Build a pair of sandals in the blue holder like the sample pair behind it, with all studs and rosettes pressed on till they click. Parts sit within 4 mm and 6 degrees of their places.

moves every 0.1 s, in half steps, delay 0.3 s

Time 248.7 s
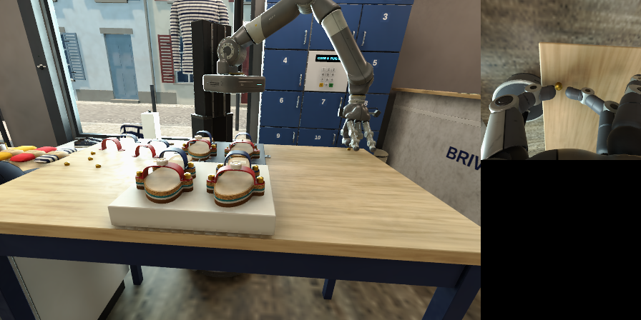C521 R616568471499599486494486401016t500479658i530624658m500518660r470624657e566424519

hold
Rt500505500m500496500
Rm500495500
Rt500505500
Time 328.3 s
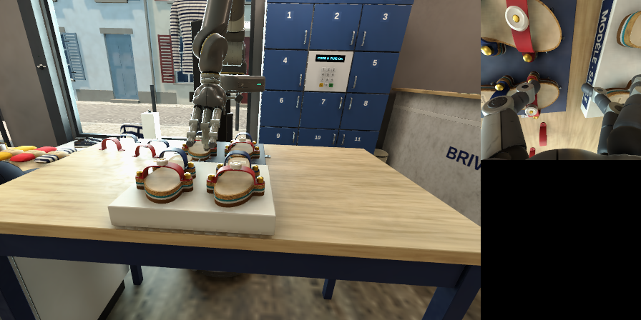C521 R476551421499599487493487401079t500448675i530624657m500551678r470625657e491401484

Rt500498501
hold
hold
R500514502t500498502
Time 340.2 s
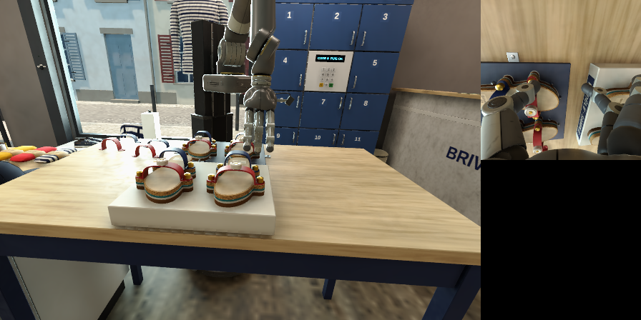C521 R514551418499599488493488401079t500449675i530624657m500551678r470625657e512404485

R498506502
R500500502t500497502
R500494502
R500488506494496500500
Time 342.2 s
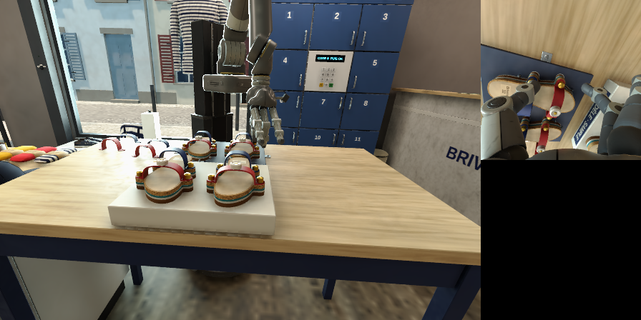C521 R517551434502599488519488403079t500449675i530624657m500551678r470625657e508398492

hold
R500514498t500497502
R500506500
R500498502t500497502
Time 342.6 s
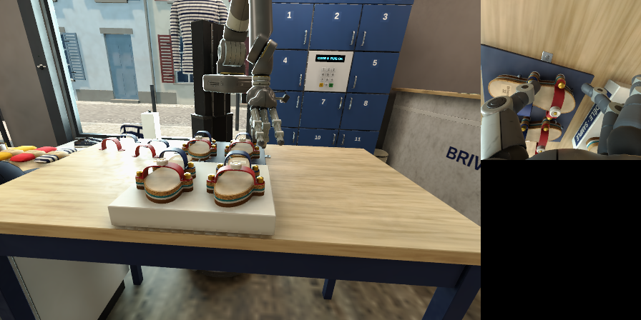C521 R517551434502599489519489402079t500449675i530624657m500551678r470625657e508398491

R500492502
R500476502
R498458500t500500499
R494446504500500500500t500502499
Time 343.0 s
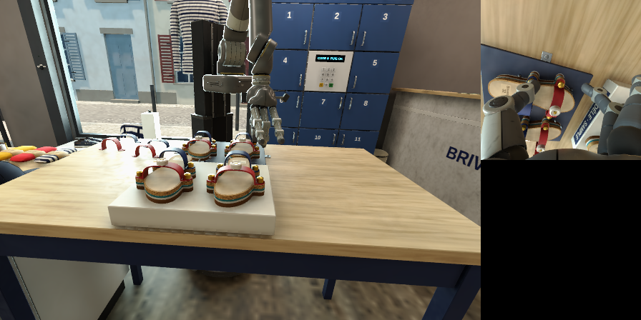C521 R517550434502599487519487403081t500446677i530624657m500551678r470625657e507397493

R491440511506500502500t500495499m500507500
R485428519510500501500t500486499m500515500
R480418524512500503500t500479499m500521500
R476418528514500503500
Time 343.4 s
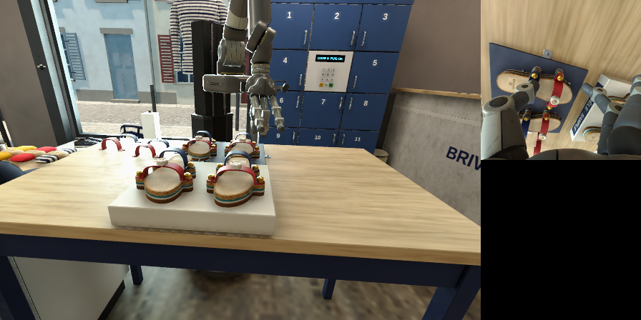C521 R516539436502599488519487403082t500446676i530624657m500552678r470625657e505391502

R478424526514500503500t500489500
R481442520512500503500t500495500
R487464515
R493484509504500502500
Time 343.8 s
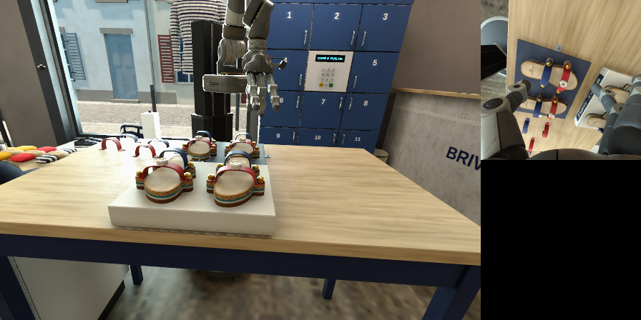C521 R511521442501600496519496402121t500427676i530624657m500572678r470625657e500384515

hold
R500500498
hold
hold
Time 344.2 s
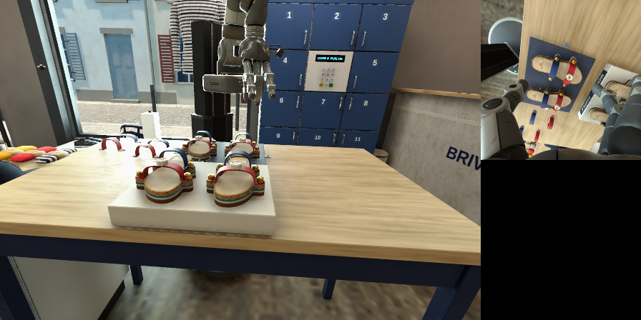C521 R509516444500600500520500402124t500425676i530624657m500572678r470625657e498382518

hold
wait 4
R503500492500502500500t500510500m500491500
R505502482498504500500t500513500m500488500
R504510478498506500500m500488500
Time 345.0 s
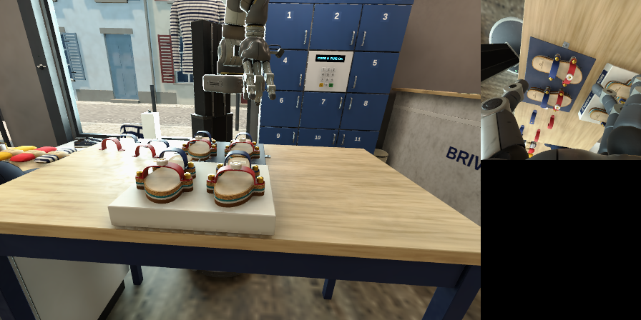C521 R509516444500600500520500402124t500425676i530624657m500572678r470625657e498383518

R504518478496506498500t500507500m500488500
R504520478496506498500t500504500m500489500
R504520480496506500500t500504500m500495500
R504522480496506500500t500507500m500495500
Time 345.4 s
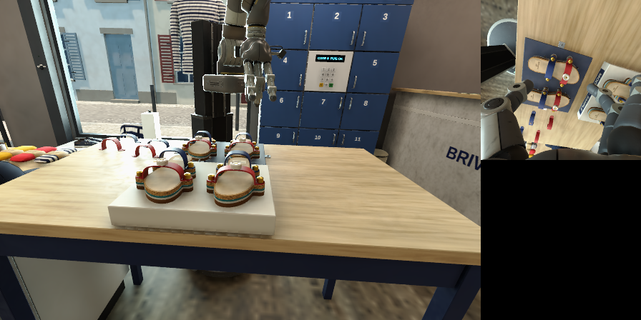C521 R510519439500600498516498401099t500437676i530624657m500559678r470625657e500384514

R504524480496506498500t500509500
R502522480496506498500t500501500i500499501m500492500
R502522480496506500500t500512500i500495505m500475497r500497503
R505522482496506500500t500503500i500501500m500501500r500500499
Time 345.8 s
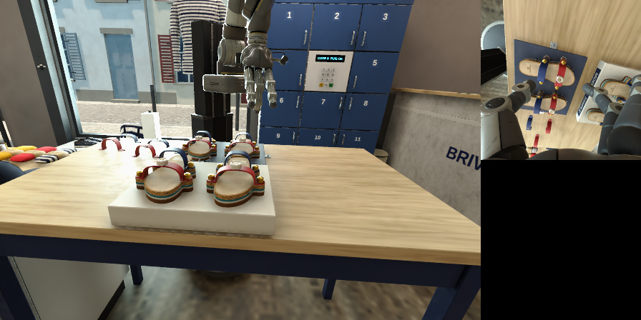C521 R511524435500600496511496401086t500442676i530624657m500552678r470625657e502387509

R505522482494506498500t500503500i500501499r500501499
R502522480494506498500m500513501r500502498
R503524482496506500500i500502498
R505524482496506500500
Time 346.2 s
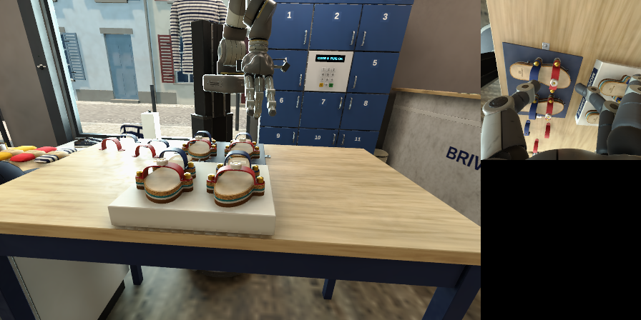C521 R512528430500600493506493400074t500448676i530623658m500545678r470623658e504389504

R504524480496506500500i500504496
R505522482496506500500
R505524482496506498500
R505524482496506498500i500504496
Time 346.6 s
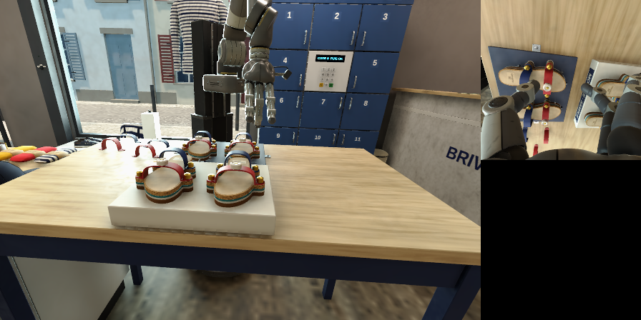C521 R513534426500600490501490400079t500448676i530622659m500550678r470624657e507393499

R503524482496506500500i500503497
R503524484496506500500
R505524486496504500500
R503526490496504500500
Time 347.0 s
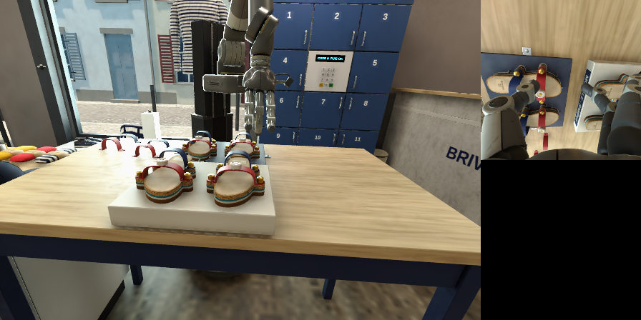C521 R514539421500599488496488401079t500448676i530622660m500550678r470624657e509396494

R501524492
R500514498i500503497
R500504500
hold
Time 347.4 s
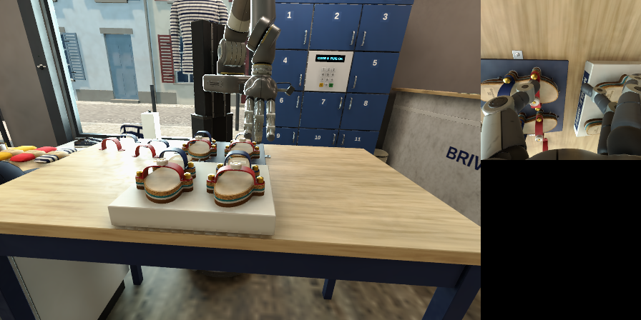C521 R514545419499599485493485401079t500448676i530621660m500550678r470624657e511400491

Ri500503497
hold
hold
Ri500503497
hold
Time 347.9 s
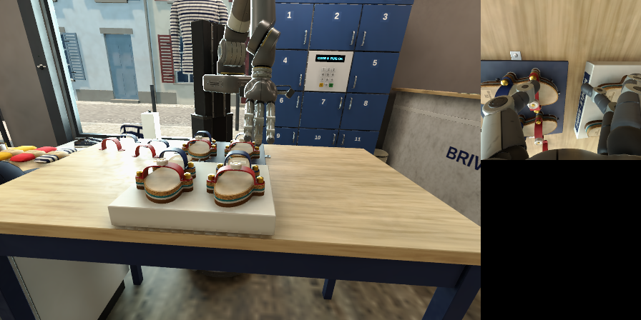C521 R514546419499599485493485401079t500448676i530619662m500550678r470624657e511400490

Ri500503497
Ri500503497
Ri500503497
hold
Ri500505496
R500502500i500506495
R500508500
R500514502i500505496
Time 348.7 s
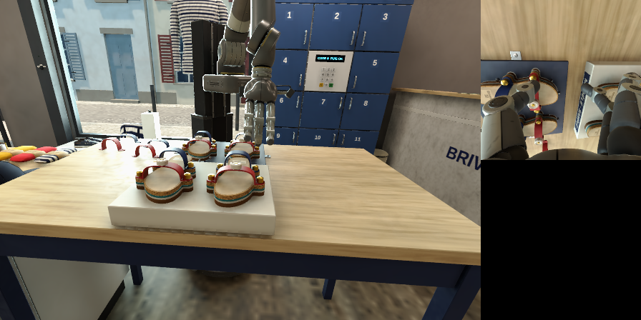C521 R514546419499599485493485401079t500448676i530616665m500550678r470624657e511400490

R500518502i500505496
R500518500i500505496
R502518500i500504496
R502518498
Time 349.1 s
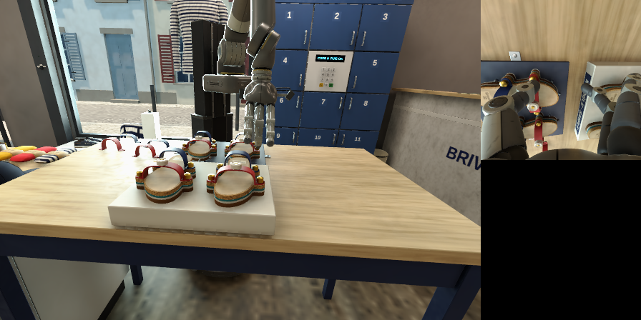C521 R514548419499599485493485401079t500448676i530620661m500550678r470624657e511401489

R500518498i500503497
R500524498i500503497
R500528498
R500526498
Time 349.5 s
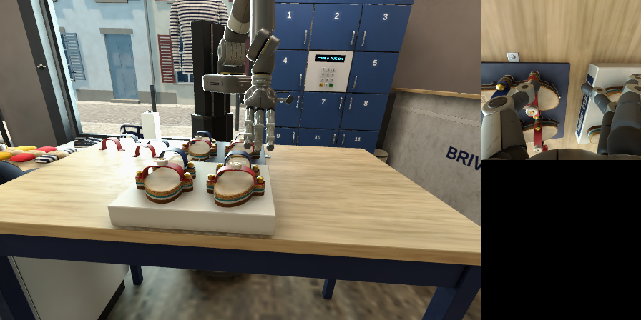C521 R514551419499599486493486401079t500448676i530621660m500550678r470624657e511403487

R500526500
R500526500i500503497
Rt500498501
hold
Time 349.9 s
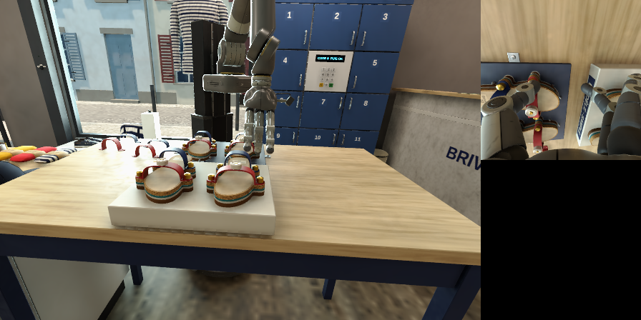C521 R515551418499599489493489401078t500449675i530620661m500550678r470624657e511404485

R500522500t500497502i500503497
R500512500
R500498502i500503497
R500486502i500503497
R500476502i500503497
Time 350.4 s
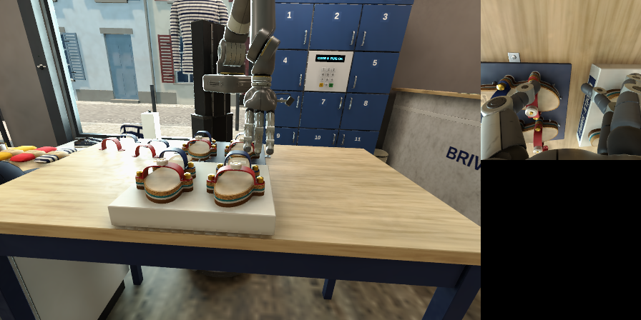C521 R514551418499599489493489401078t500448675i530618662m500550678r470624657e511404485

R500470502t500501500
R500472502t500501499i500505496
R500482500i500506495
Rt500501499
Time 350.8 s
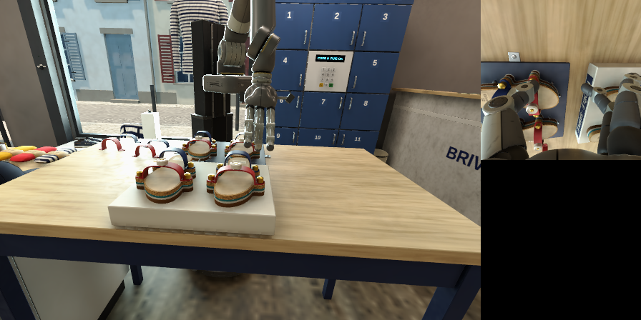C521 R515548419499599486493486401081t500446677i530616665m500550678r470624657e511401489

Ri500505496
Ri500505496
Ri500505496
Ri500503497
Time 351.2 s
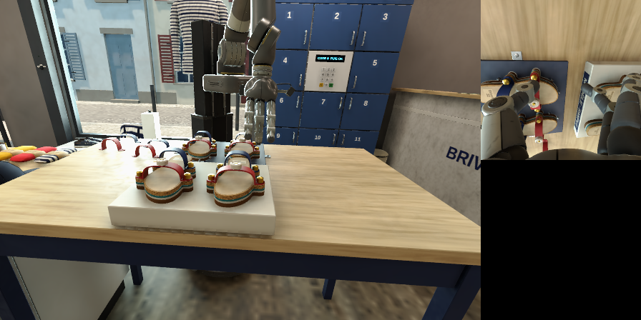C521 R515544419499599485493485401079t500447676i530618663m500550678r470624657e511399491

hold
Ri500502498
hold
hold
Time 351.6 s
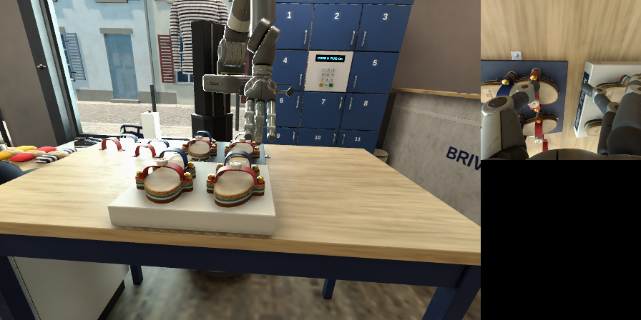C521 R515544419499599485493485401079t500448676i530623658m500550678r470624657e511399491

R500478500
R498454504
R495440518504498500500
R493436535508498499500t500496500m500504500
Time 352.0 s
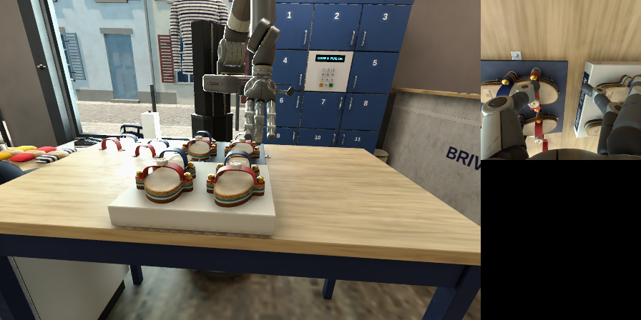C521 R515543419499599485493485401079t500448676i530625657m500550678r470624657e511398492

R488434553510500499500t500488500m500513500
R486434571514500501500t500480500m500520500
R486436577516500501500t500480500m500519500
R486446573514500499500
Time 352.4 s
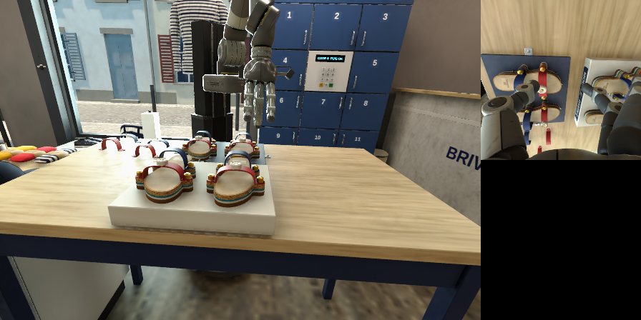C521 R513529426500599489494489401086t500444676i530625657m500554678r470624657e506390503

R489464557510500499500t500493500
R491482539508500501500
R496496520
hold
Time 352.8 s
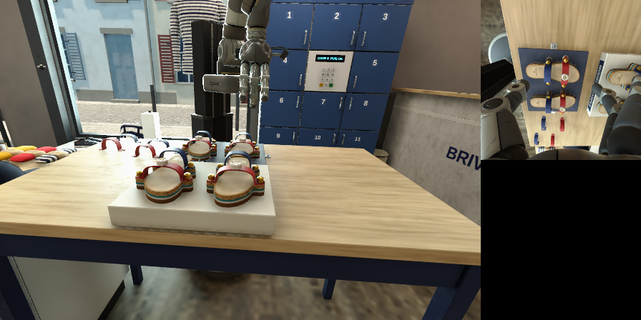C521 R510517442501600498494498400123t500426676i530625657m500572678r470624657e500383517

hold
hold
hold
hold
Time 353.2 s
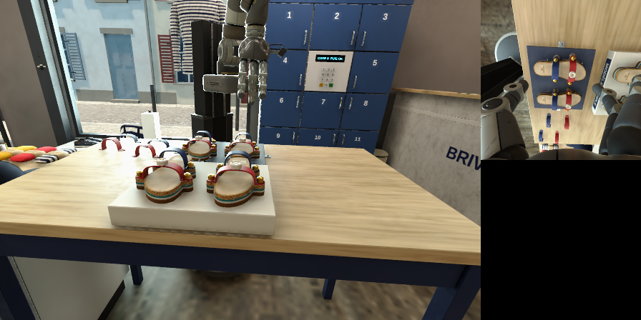C521 R509516444500600500494500400124t500425676i530625657m500573678r470624657e500383519

hold
hold
hold
hold
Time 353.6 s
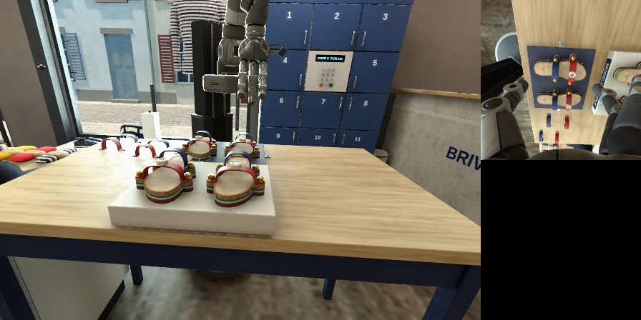C521 R509516444500600500494500400124t500425676i530625657m500573678r470624657e500383518

hold
hold
hold
hold
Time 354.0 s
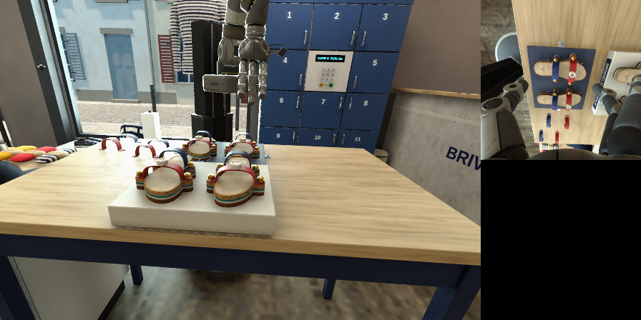C521 R509516444500600500494500400124t500425676i530625657m500573678r470624657e500383518

done
